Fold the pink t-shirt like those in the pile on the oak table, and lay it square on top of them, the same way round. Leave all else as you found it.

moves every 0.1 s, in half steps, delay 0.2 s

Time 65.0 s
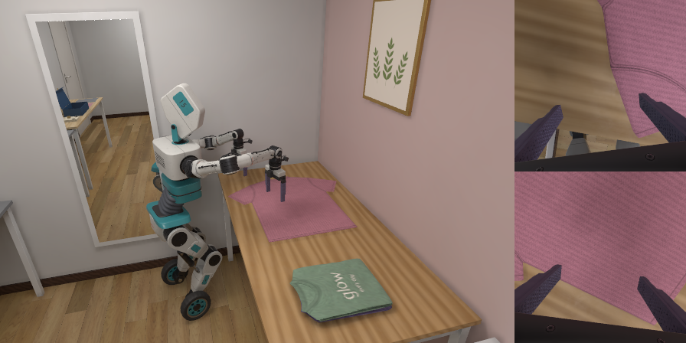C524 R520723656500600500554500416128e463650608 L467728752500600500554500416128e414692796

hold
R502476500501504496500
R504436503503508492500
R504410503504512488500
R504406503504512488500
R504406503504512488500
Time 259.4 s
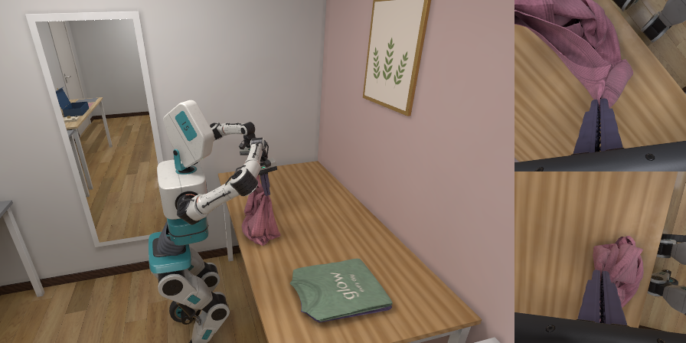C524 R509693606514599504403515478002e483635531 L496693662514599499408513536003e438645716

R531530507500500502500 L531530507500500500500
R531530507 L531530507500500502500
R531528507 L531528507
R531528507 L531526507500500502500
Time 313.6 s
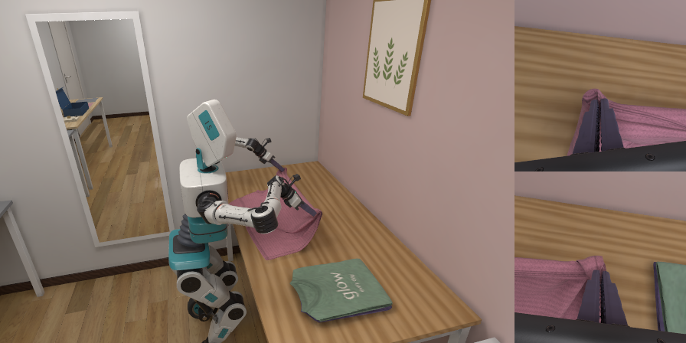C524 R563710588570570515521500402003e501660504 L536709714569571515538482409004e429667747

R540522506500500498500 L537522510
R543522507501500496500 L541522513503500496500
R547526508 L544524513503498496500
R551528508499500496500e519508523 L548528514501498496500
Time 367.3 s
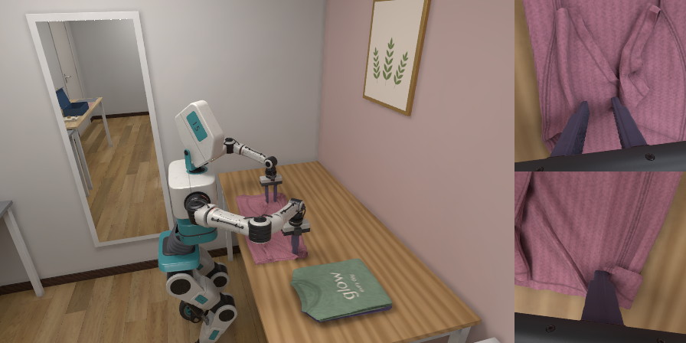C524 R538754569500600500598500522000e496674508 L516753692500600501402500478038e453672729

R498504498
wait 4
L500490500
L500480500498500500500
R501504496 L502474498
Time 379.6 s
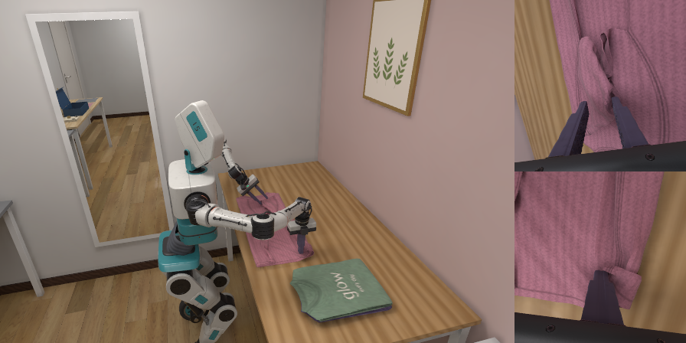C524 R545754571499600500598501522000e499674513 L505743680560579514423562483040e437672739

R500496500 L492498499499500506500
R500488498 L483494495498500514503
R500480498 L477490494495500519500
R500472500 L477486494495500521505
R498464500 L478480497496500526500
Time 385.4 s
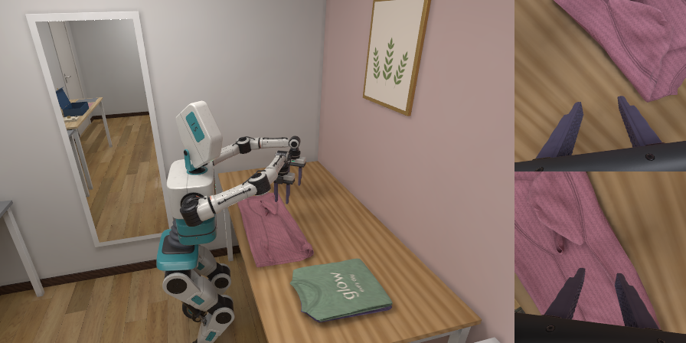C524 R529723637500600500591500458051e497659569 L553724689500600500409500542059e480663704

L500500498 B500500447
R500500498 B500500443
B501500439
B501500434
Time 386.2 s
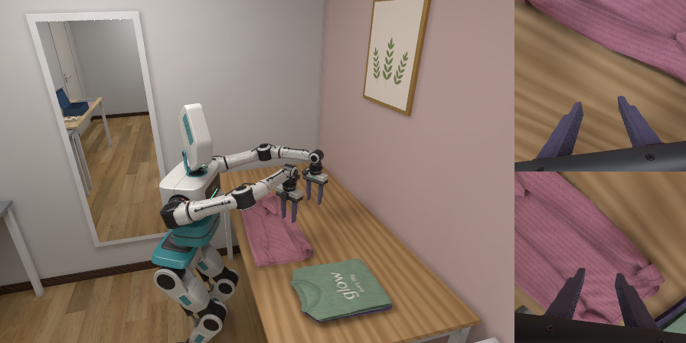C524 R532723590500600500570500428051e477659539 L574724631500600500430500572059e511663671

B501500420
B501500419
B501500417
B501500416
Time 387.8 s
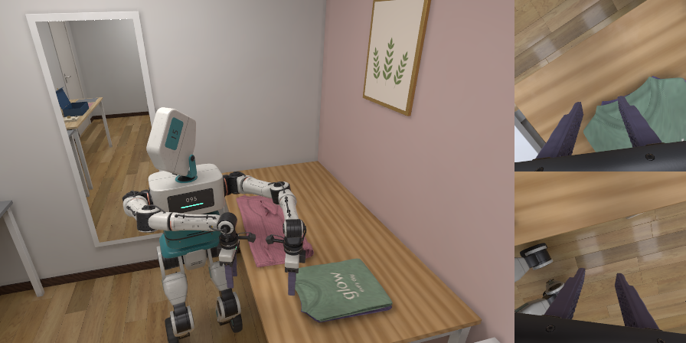C524 R461723491500600501477501403051e389659509 L518724478500600500523500597059e517663553

B500500436
B500500440
L502500502 B501500444
R502500500 B501500448
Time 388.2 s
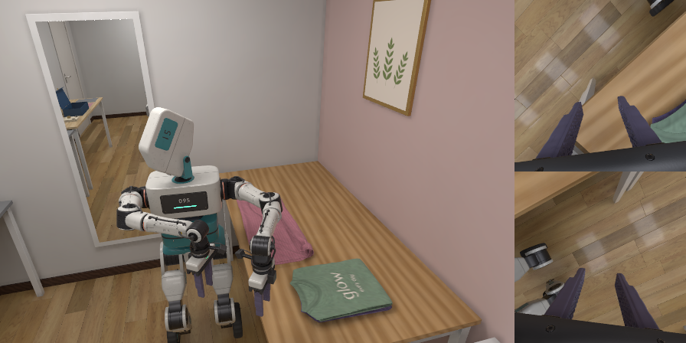C524 R438723483500600501458501409051e370659515 L491724459500600500542500591059e505663532

B501500452
B500500457
B500500463
B500500468
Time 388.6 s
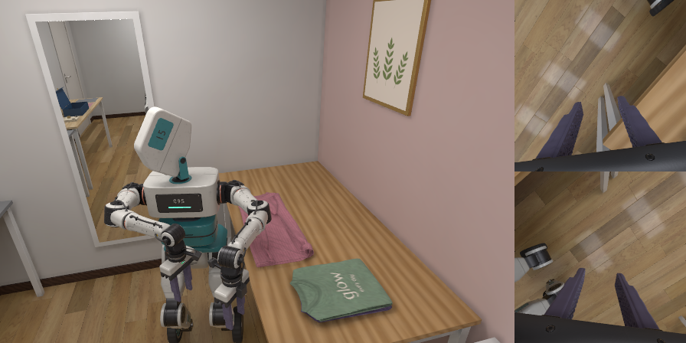C524 R419723479500600500445501416051e357659521 L468724448500600500555500584059e493663518

L502500500 B501500474
B501500479
R502500500 B500500485
L502500500 B500500490
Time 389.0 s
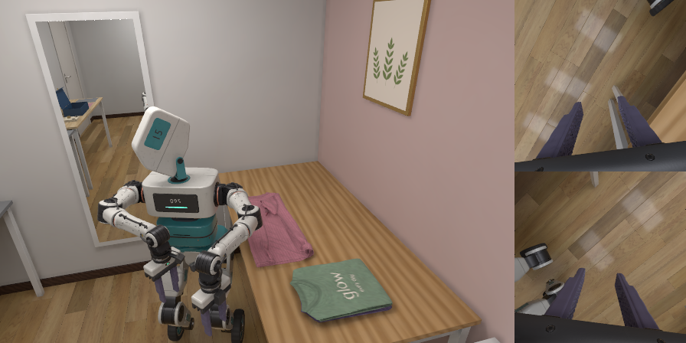C524 R409723479500600500439501421051e350659526 L455724443500600500561500579059e486663511

hold
B498500504
B496500514
B493500525
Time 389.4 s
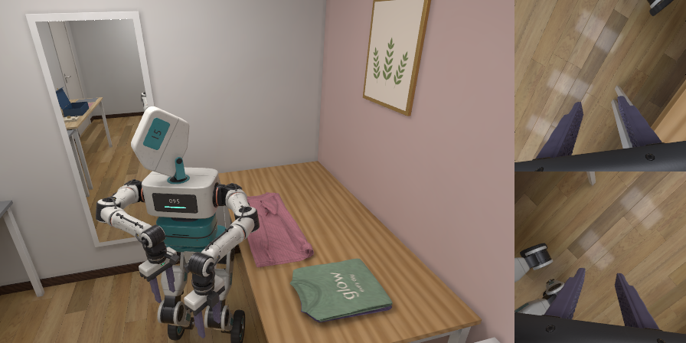C524 R407724479500600501438501422051e350659527 L453724443500600500562500578059e485663510

R504500501 L504498501 B490499535
B486499545
B484499553
L502500502 B482499561
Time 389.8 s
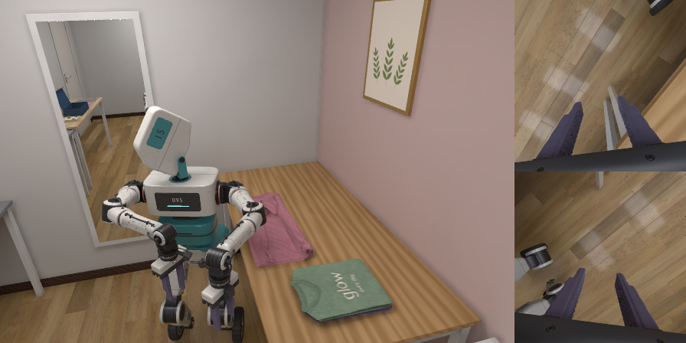C524 R421724484500600501446501416051e359659525 L470724452500600500554500584059e495663523

R502500500 B480499567
B478499572
R502498502500498500500 B478499576
L500500502500498500500 B477498578
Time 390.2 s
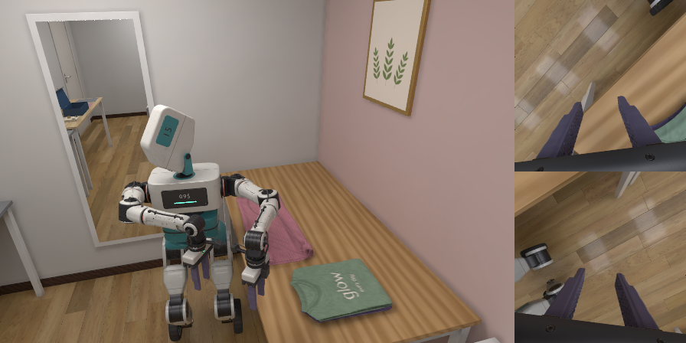C524 R446724498500600501464501407051e376659526 L500724477500600500536500593059e510663551

L500500500 B477498579
B477498578
B478498576
R500500498 B479499572
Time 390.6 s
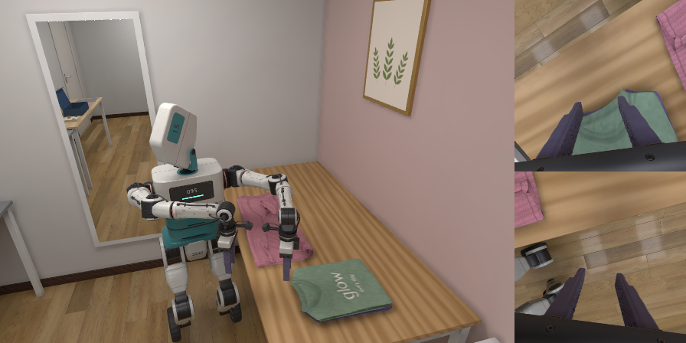C524 R471723520499600501488501401051e397659531 L528723512500600500512500599059e521663587

B480499566
B482499560
B485499552
R498500498 L498500498 B488499544
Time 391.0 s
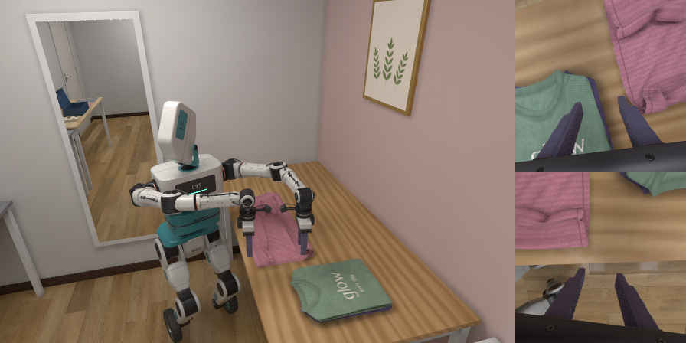C524 R487723543499600500508500400051e412659539 L545723548500600500492500600059e522663619

B490500534
R498500498 B493500524
B496500513
R498502498 L499502496502502500500
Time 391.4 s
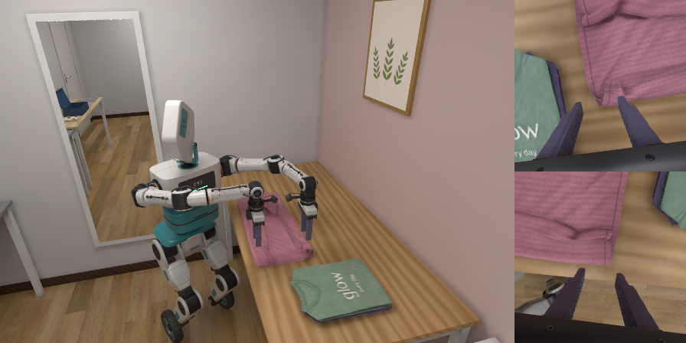C524 R494723557499600500519500402051e420659544 L551723567500600500481500598059e521663636

R498502498500502500500
R500500498 L500500498500500500500
hold
hold
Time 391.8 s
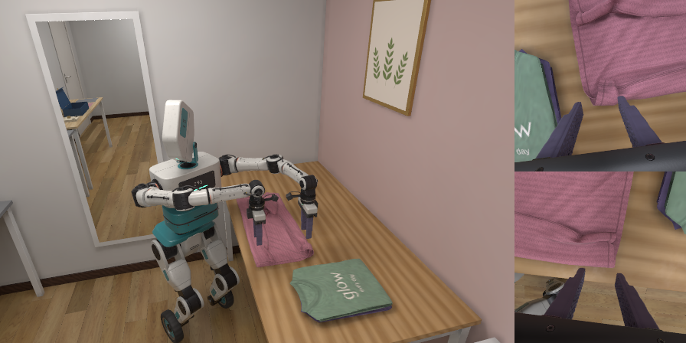C524 R494723557499600500519500402051e420659544 L551724568500600500481500598059e520664636

hold
R503522496502500500500 L502520498504500499500
R505544493504498501500 L505540495506498499500
R508562489506498501500 L506558491510498500500
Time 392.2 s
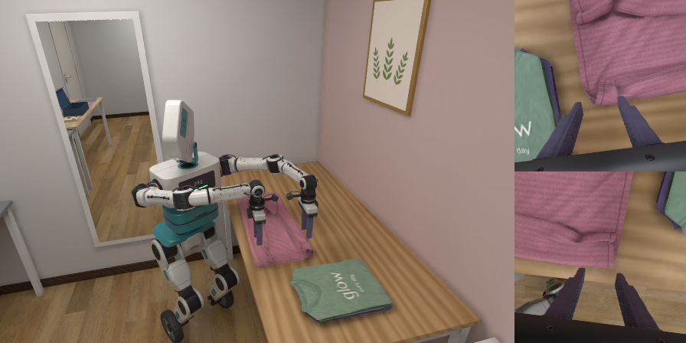C524 R494725557499600501519501402051e420660544 L551725568501600501481499598059e520664635

R510568487508498501500 L508564491511498498497
R510572489508498501500 L506566491511498498500
R510572489508498501500 L508564491511498498500
R508564489506498499500 L508558491511500498500
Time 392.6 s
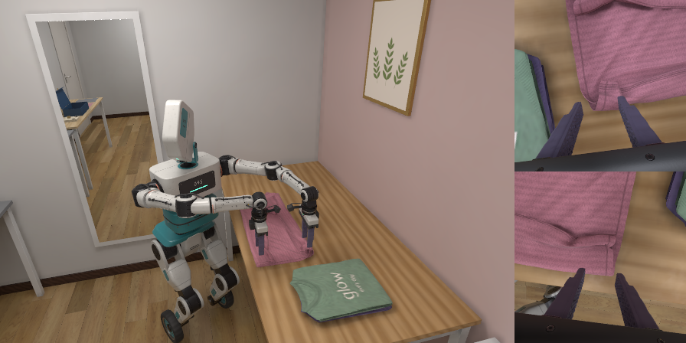C524 R496739554498600506520507402051e422670544 L552738566501600509479492597059e516672626

R506550491504498499500e504526503 L505546493509500497500
R505526495e505512505 L503524496
R502508500500500500500e503502505 L502508498
hold
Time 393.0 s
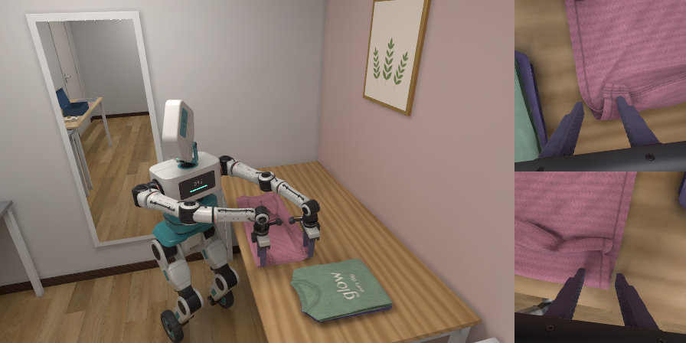C524 R497750553498599510522510403051e424676545 L553748565502599515479486597056e507679615

hold
hold
hold
R500504500 L502504500500500498500
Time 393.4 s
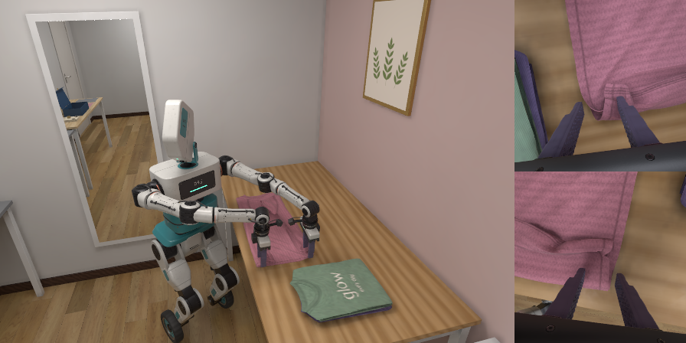C524 R497750553498599510522510403051e424676545 L553748565502599515478486597056e507679615

R500506500 L502510500499500494500
R500508502 L500514502499500494500
R500508502 L500512502499500494500
R500510502 L500512500499500494500
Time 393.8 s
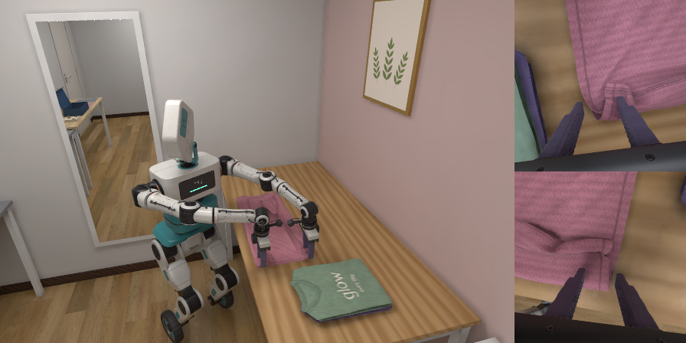C524 R497751553498599510522510403051e424676545 L554750565505599514478487597056e511678619

R500510502502500500500 L500512502499500494500
hold
L500504500
hold
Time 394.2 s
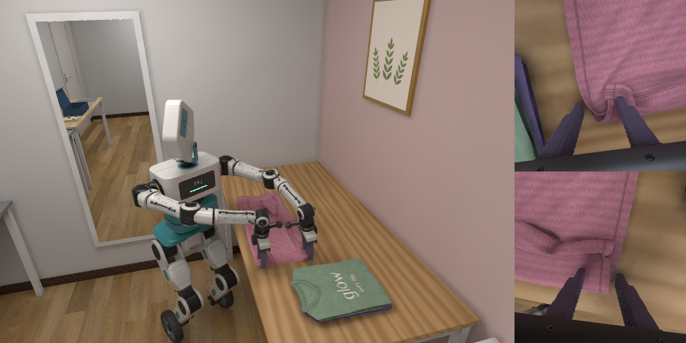C524 R497753553498599511522511403051e424678545 L554752565510599514478489597056e513678623

hold
hold
R500504500 L500504500
R500508500 L500506500
R500510500 L500506500
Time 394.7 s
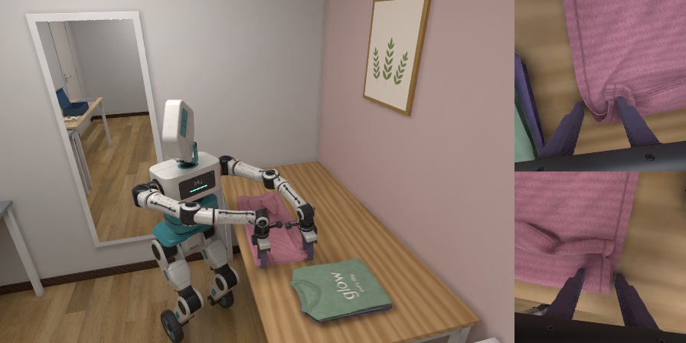C524 R497753553498599511522511403051e424678545 L554753565509599514478489597056e513679622

R500510500 L500506500
L500506500
L500508500
hold
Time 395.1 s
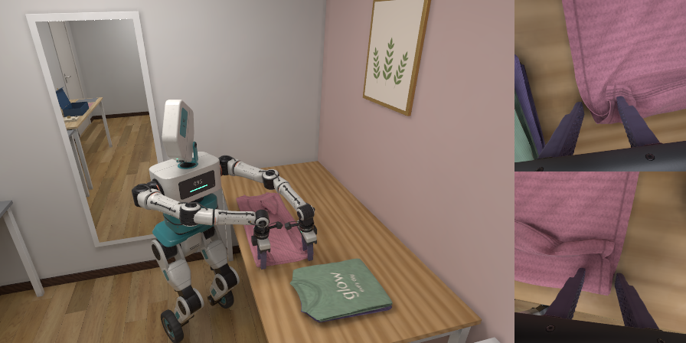C524 R497754553498599510522510403050e424678545 L553753565510599514478489597056e513679622

R500510500502500500494 L500508500500500500493
R500508502 L500508502
R499508504502500500488 L499508504500500502487
R499508506 L499508508
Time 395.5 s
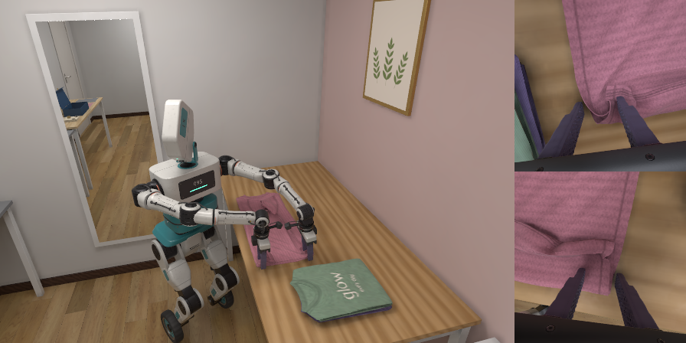C524 R497754553498599510522510403050e424678545 L553753565510599513477489597056e514679623

R498506512502498500494 L498508510502500500484
R498508514 L498506510
R498508510502500500494 L498506510502500500493
R498508512 L498506512
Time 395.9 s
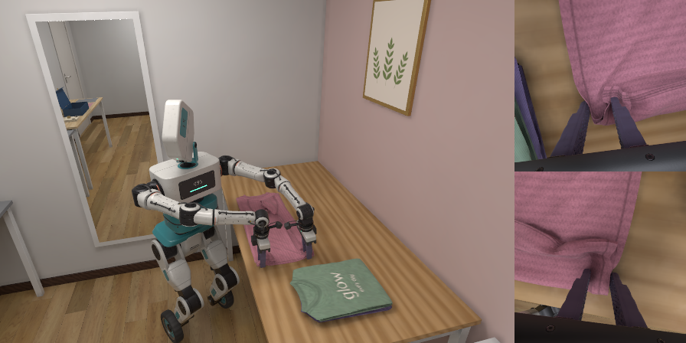C524 R497754554498600510522510403033e424678545 L553753566510599513478490597037e515679625

R498508510502500500495 L500506510502500502494
R498508512 L500506510
R498508510500500500494 L501506508500500500493
R498508510 L499506508
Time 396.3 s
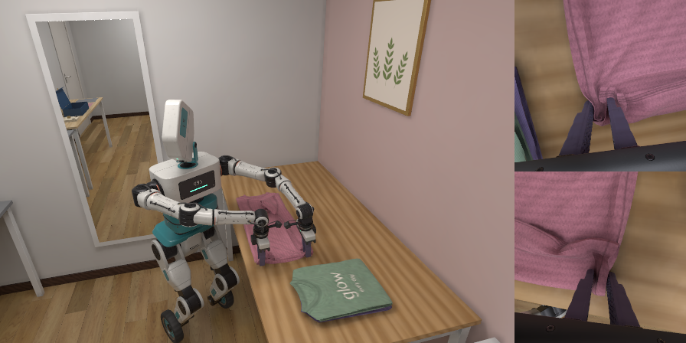C524 R497754556498599510522511403022e423678544 L553753568509599514478489597024e516678627

R499510506500500502495 L499508506500500500494
R499508508 L501508506
R499508508500500500495 L501508506500500500495
R499510508 L499508508
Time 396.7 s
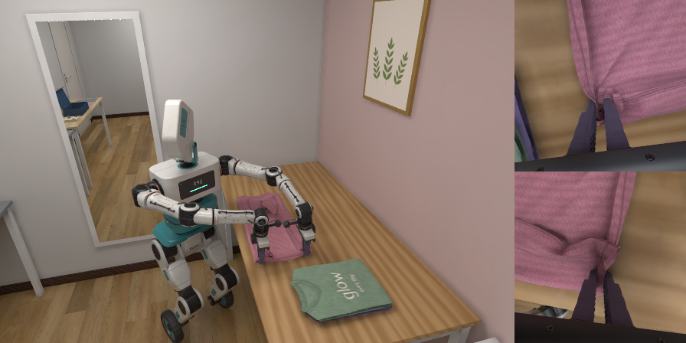C524 R496754557498599510522510403012e424678545 L552753569510599513478489597013e518678629

R499510508 L500508510
R499510508 L500508510
R499510508 L501508508
L501508506
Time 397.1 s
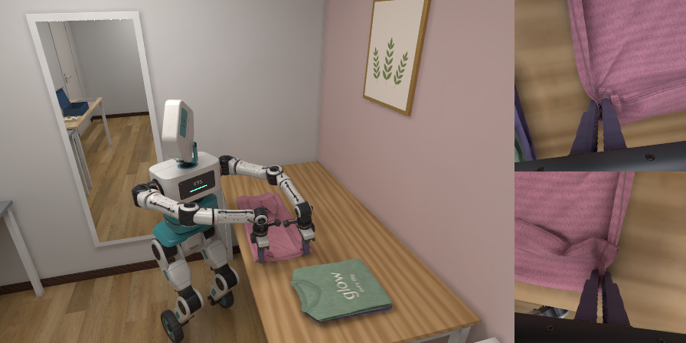C524 R496754558499599510522510403007e423678544 L552753571510599513478490597008e519677631

R499510506
hold
hold
hold
hold
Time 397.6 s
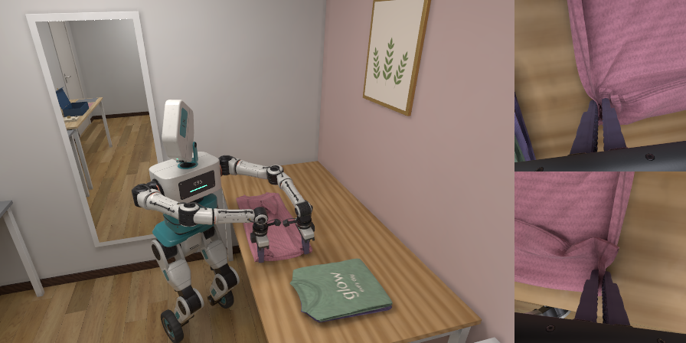C524 R496754559499600510522510403007e423678544 L552753571510599513478490597008e519677632

hold
hold
L502508502502500500500
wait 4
R499504504 L501502504
R499490506 L501490506498500500500
R497476508500500498500 L501476508
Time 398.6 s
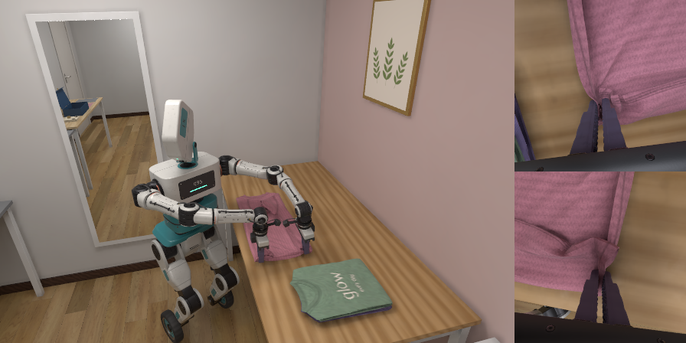C524 R496754559498599510522510403007e423678544 L552753571510599514478489597008e519677632

R496464510499500496500 L501466508496500497500
R496460510 L498460510494500497495
R498456514498500498500 L498458514494500499500
R497454516499500496500 L497456516494500499500
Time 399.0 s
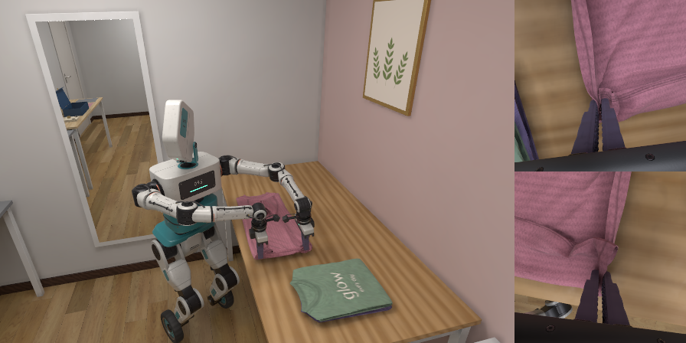C524 R495747560500600509522509403007e421674542 L552746573511599510478492597006e522674638

R495452517499500496500 L497452518494500497500
R493448521501500494500e489464492 L497448522493500495500
R494444527501500492500 L496446528491500494500e513470559
R493442531499500492500 L493442533489500492500e512468565
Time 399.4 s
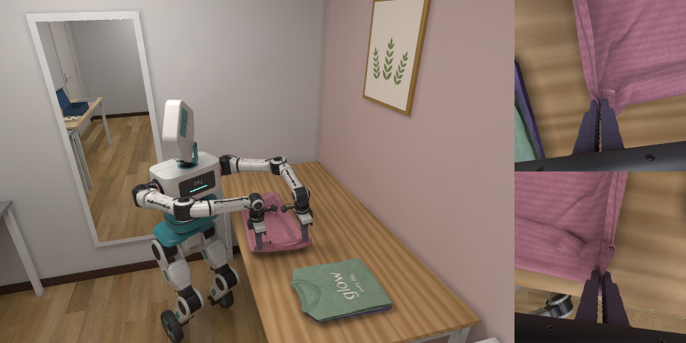C524 R495736565504600509522507403007e419667540 L551736577514599505478498598005e525669647

R494440540499500492500 L492440537489500492500e509474568
R491442543499502492500 L491442541487500492500e507480572
R491446545499502492500 L491446545487500492500
R490450549499500492500 L490450551487498492500
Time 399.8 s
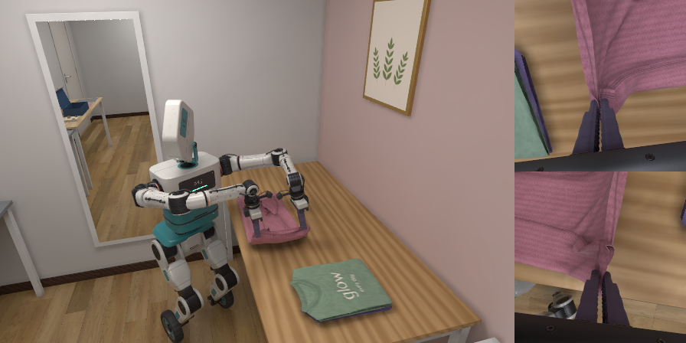C524 R493723573511599508522505403007e416659539 L549723585520598496478508597005e527663662

R491452553500498490500 L491452553489498492500
R489456557500500490500 L491456557489498490500
R488460561501500492500 L488460561489498490500
R488464565501500492500 L488464563489498490500
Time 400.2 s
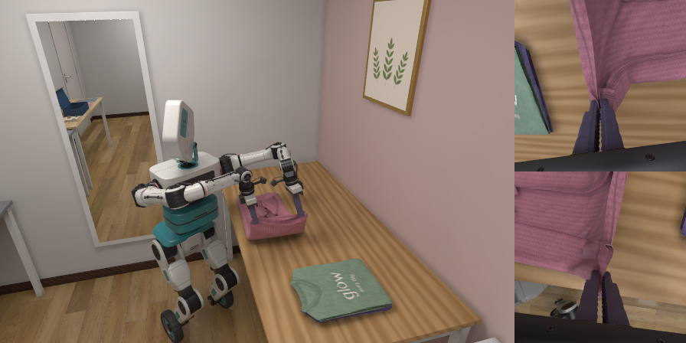C524 R491713584519598507522502403007e414652540 L547712597528595487478519596005e527662679

R488472565500500490500 L488470563489498490500
R488478563500500490500e499472518 L488480563489498490500
R488486561501500492500e501474518 L488486563491498491500
R488490561503500492500 L488490561493496491500
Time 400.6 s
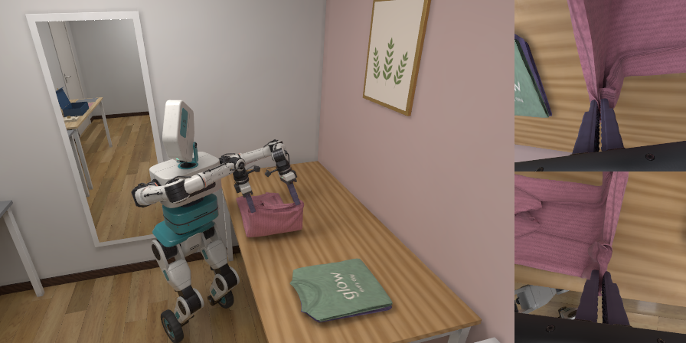C524 R488706598526596506522500403007e414646544 L544706610536591479479529593005e523666697

R488492561503500492500 L489492559493496493500
R489492559503500492500 L489494557493498493500
R489494555501498492500 L491496555493498493500
R490496551501498494500 L491496553495498493500
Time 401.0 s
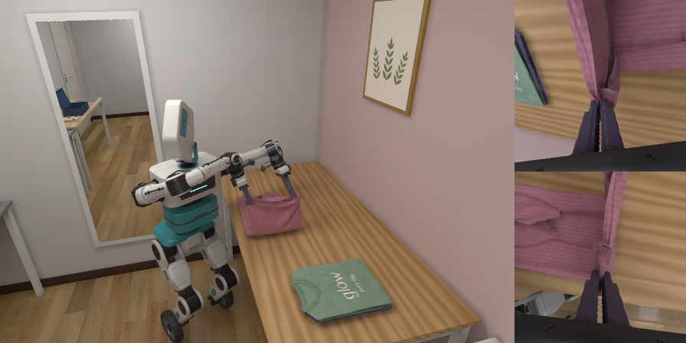C524 R485704611531595508522501402007e416643548 L542704624542587475480536591005e517672711

R490498549503500494500 L490498549495498495500
R492498547503500494500 L491498545495498495500
R491498543501500494500 L491498541495498495500
R493498531501500496500 L495498532
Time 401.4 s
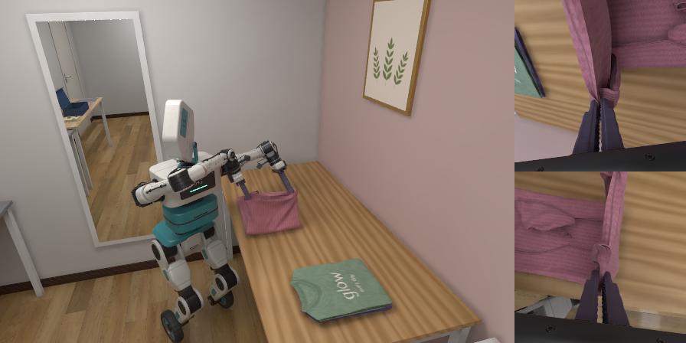C524 R483704622536593509523501403007e418641553 L540703635546584472480541589005e509679722

R497500516 L497500516
hold
R500500498
hold
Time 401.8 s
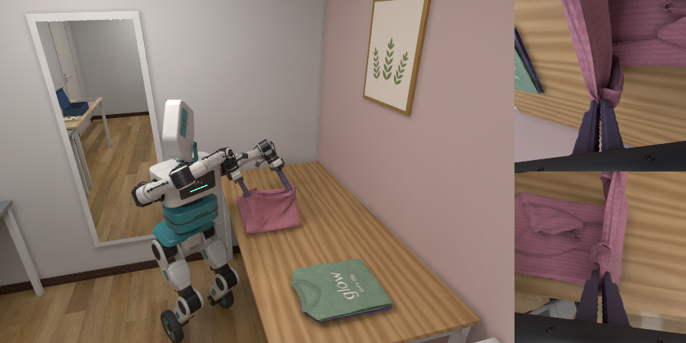C524 R483704626537592509522501403007e419640556 L539703639548583471480542588005e506682725

L500500500498500498500
hold
hold
hold
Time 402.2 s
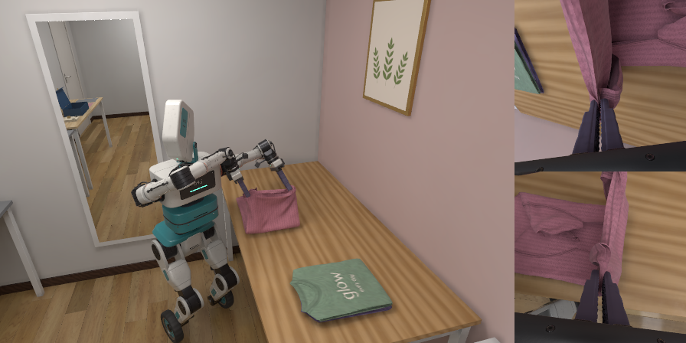C524 R483703626537592509523501403007e419640555 L539703639548582470480543588005e505682726

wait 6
L502498498
R503500496 L505498497 B498500500
R507500493 L507500493 B496500500
R510500489e496498497 L508500491 B493500500
R510500487 L510500487 B491500500
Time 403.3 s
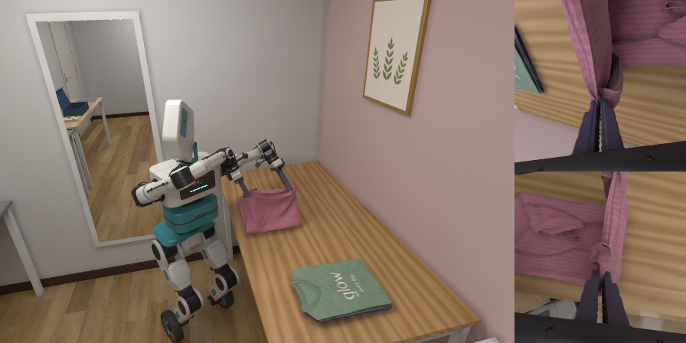C524 R483704626537592509523501403007e418640556 L539703639548583471480543588005e505681725

R512498486 L513500484 B489500500
R515500482 L515500482 B488500500
R518500479 L517500480 B487500500
R518500479 L520498479 B486500500
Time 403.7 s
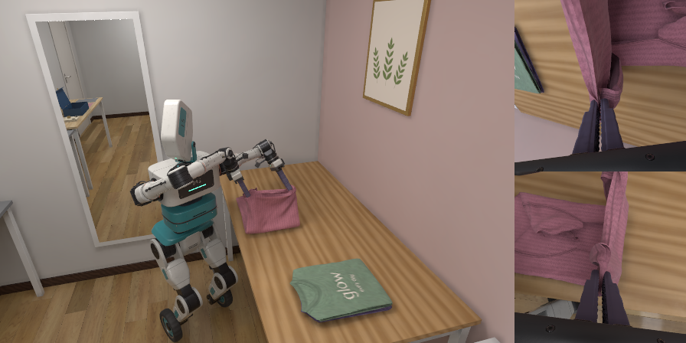C524 R483703626537592509523501403007e415641558 L539703639548583471480543588005e505679726

R520500479 L520498477 B485500500
R520500477 L520500477 B484500500
R520500477 L520500477 B484500500
R520498477 L520500477 B485500500
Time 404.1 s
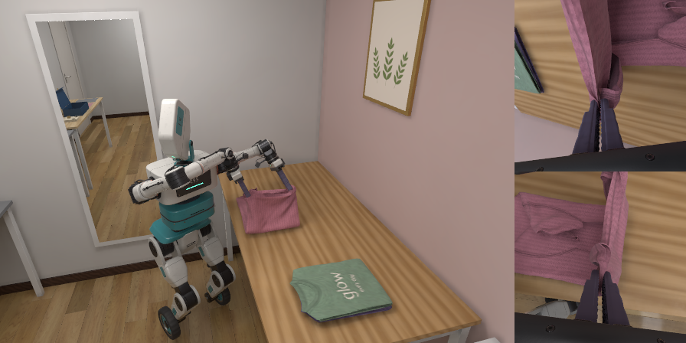C524 R483704626537592509523501403007e411643561 L539703639548583471480543588005e504677728

R520500479 L518500479 B486500500
R518500479 L517500480 B487500500
R515500482 L517500482 B488500501
R513500484 L515500484 B489500501
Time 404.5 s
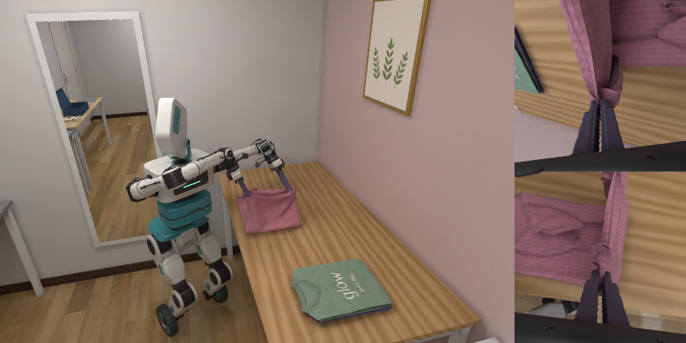C524 R483704626537592510523501403007e407645565 L539703639548583471480543588005e503675728

R510500487 L510500487 B491500500
R508500489 L508500491 B493500500
R505500493 L505500493 B496500500
R505500497
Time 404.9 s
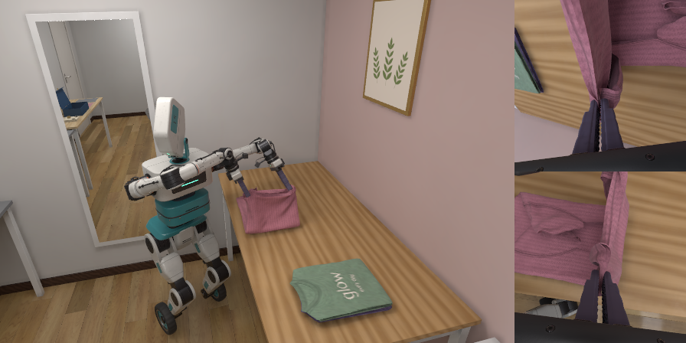C524 R482703627537592509523501403007e404646567 L539703639548583471480543588005e501674729

R503500496 L503500494
L503500494
R500500498 L501500496 B499500502
R498500498e496492501 L498500498 B499500503
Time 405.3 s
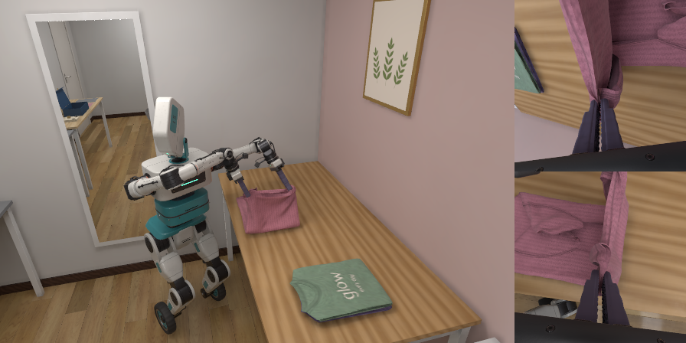C524 R483703626537592509523501403007e404646567 L539703639548583471480543588005e502673729

R498500498500502500500 L498498498 B500500504
R499498496 L501498494500502500500 B500500504
R499500496 L502500490 B500500505
R497500495500502500500 L499500492e501490496 B500500506
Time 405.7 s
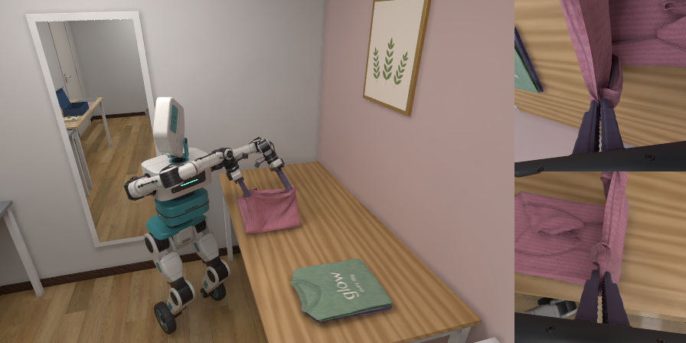C524 R483704626537592509523501403007e404645567 L539703639549582471480543588005e501673729

R497500493 L498500489498502500500 B500500507
R497498491500502500500 L498500488 B500500508
R497500491500502500500 L498502486500502500500 B500500509
R498500489500504500500 L499500484500504500500 B500500510
